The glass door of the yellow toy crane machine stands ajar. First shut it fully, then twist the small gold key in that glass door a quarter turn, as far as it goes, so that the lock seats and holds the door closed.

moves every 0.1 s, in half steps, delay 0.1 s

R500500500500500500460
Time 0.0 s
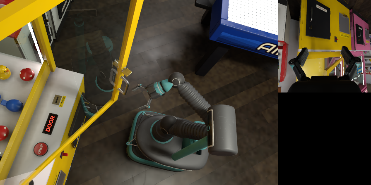C565 R546793366425561474536504407096e659790324

R498482494507498502460
R495456485517494507460
R492436477527490510500
R491424473532488513500
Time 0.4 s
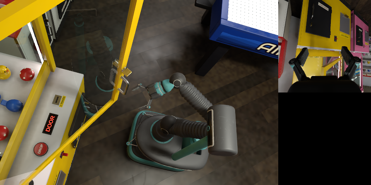C565 R545785364424561478539516409085e664790330

R493420473534486512460
R493418473534486512460
R492418475534488512460
R492420475534488512469
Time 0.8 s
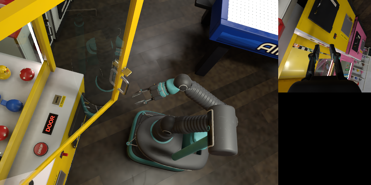C565 R543768358421559486545541421012e667788348

R494422475534488512500
R496422474534486512500
R498422475534486512500
R496422476534488512500
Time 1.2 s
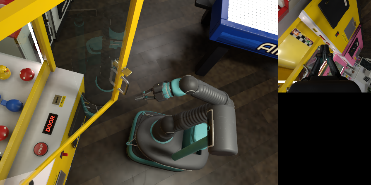C565 R542751353417555492548563439000e661784367

R496422474535490511500
R493424473535490511500
R490424472535492511500
R485424469535492511500
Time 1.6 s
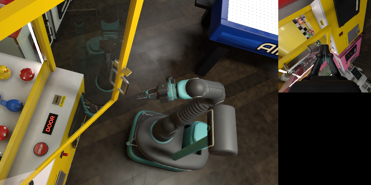C565 R541736348414551499546578458000e650780376

R480424467535494511500
R476426466537496511500
R472430467535498511500
R473438469533500510500
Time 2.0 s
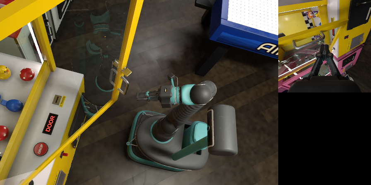C565 R537720341410543508541589482000e631775375

R480458479523500507500
R488482489
hold
hold
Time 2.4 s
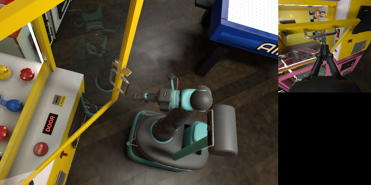C565 R534712337408538513538592494000e620773366

R499500503
R488500515501500502500
R475502527
R469500534501500504500
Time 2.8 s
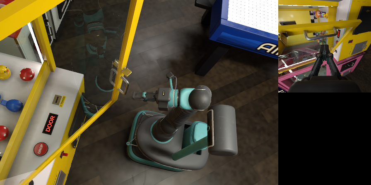C565 R532712339408537513537593494000e620773366

R468500532501500504500
R467500534499500504500
R460500539500502506500
R453500543501502508500
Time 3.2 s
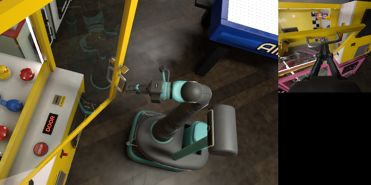C565 R524712347407534514534594495000e623773365

R444500548503502508500
R434500556501502510500
R423502560503502514500
R419502561503502516500
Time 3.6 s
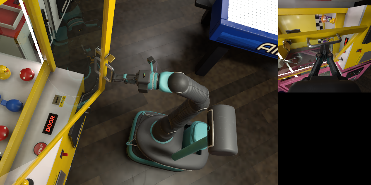C565 R510712359405527515527596495000e623773362

R416502558503502516500
R413500556503502516500
R414502552503502514500
R417502547503502514500
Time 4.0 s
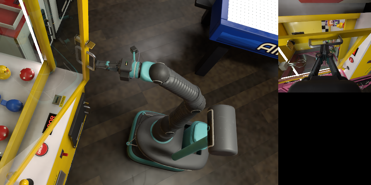C565 R492713371403517517517599497000e615773360

R419500542503502514500
R422500537503502514500
R427502533502502512500
R434500529501502510500
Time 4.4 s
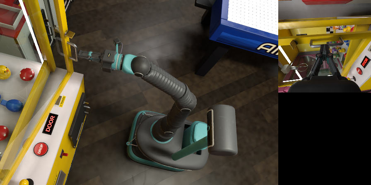C565 R475713379402508518508600498000e603774362

R437500525503502508500
R444500521503502508500
R448502520501500508500
R454500515500500506500
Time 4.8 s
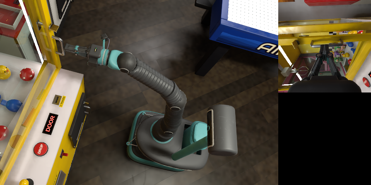C565 R464713384402503519503600499000e594775363

R458500512501500504500
R463498510501500504500
R468500511
R475500508501502502500
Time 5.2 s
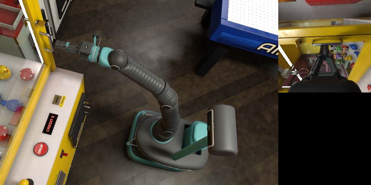C565 R455713387402501519500600500000e584778365

R481500506
R489500504501500502500
R496502501501500502528
R510506499
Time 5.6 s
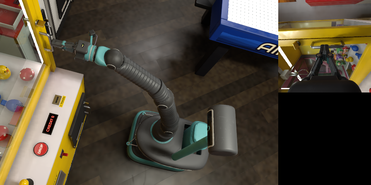C565 R453713387402499519499600500000e579779366

R522512497
R521506495
hold
R500502500
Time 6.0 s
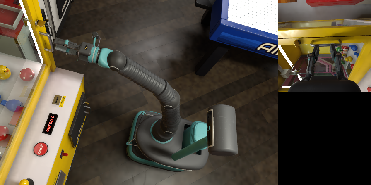C565 R456715387402499520499600500034e586777365

hold
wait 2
R500496500
R500486500e500486500
R500470500e502468499
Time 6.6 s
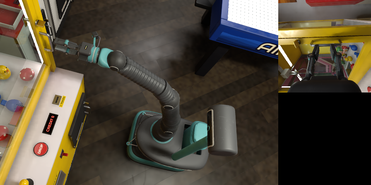C565 R456714387402499520499600500034e586777365

R502456499e500458500
R500448500e488462502
R500450500e490462501
R500456500e494460502
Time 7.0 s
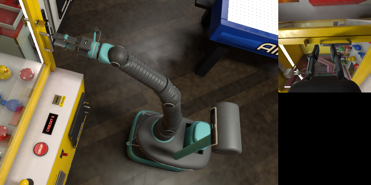C565 R456703387402499520499600500034e584768365

R500458500e500460500
R500460500e502458499
R500462500e504458501
R500460500e502458499
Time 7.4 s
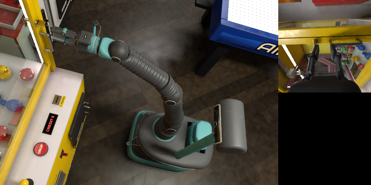C565 R456694387402499520499600500034e584759365

R500460500e502458499
R501464502e508456499
R501476502e516458499
R500490500
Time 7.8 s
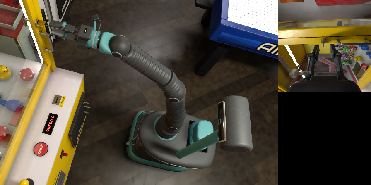C565 R456687387402499520499600500034e586750365

hold
hold
hold
hold
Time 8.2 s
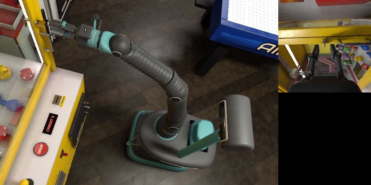C565 R456687387402499520499600500034e586749365

R472498505
R449498511500498500485
R444504510
R465498508
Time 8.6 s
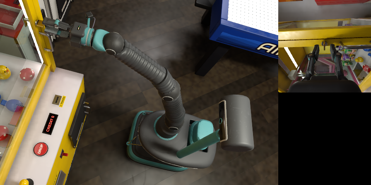C565 R448687388402500519500600500034e574754367

R482498504
R492500503
hold
R498502501500500500481
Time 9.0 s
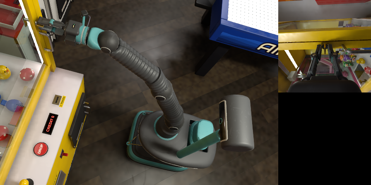C565 R446687389402499519499600500019e570756367

R500500500
hold
hold
hold
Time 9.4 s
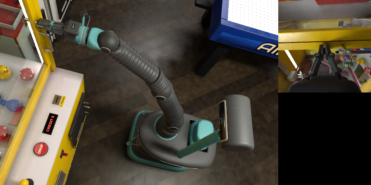C565 R445687389402499519499600500005e570756367

R496498501
R492498503506500498500
R492498503532502494500
R492498503564502489500
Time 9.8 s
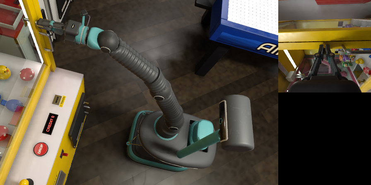C565 R445687389402500519502600509005e568757368

R492498503588500485500
R492498503602500483500
R492498503607500481500
R492498503607500481500
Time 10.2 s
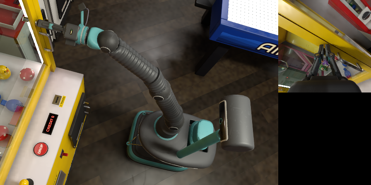C565 R445687389402501519514569571005e568757368

R492498503604500482500
R492498503596500485500
R496498501574500488500
R498498501549500494500
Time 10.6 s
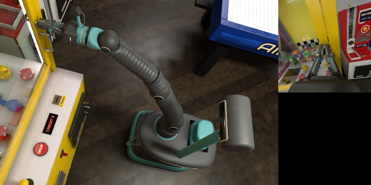C565 R445687389402501519519508598005e568757368

R498498501525500498500
hold
R498498501506500500500
hold
hold
R498498501506500500518
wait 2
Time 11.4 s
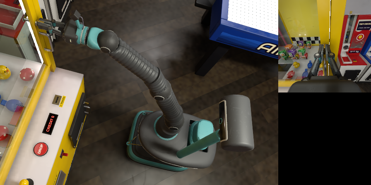C565 R445687389402500519519499598005e569756368

hold
hold
hold
hold
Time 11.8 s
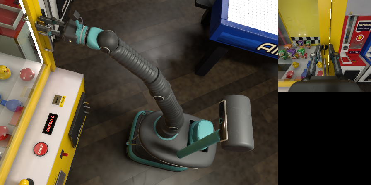C565 R445687389402500519519497598024e568757368

hold
R504500501500500500524
R524500496
R550500492500500500540
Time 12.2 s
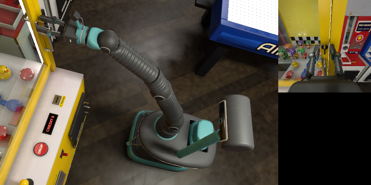C565 R446687389402500519519497598040e569756368

R579498484
R593500481
R589500483
R570502487
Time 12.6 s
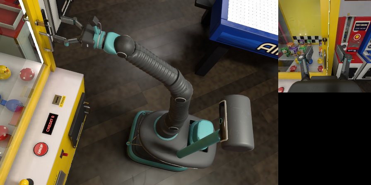C565 R465687385402499519519497598072e597747363

R540502493
hold
hold
hold
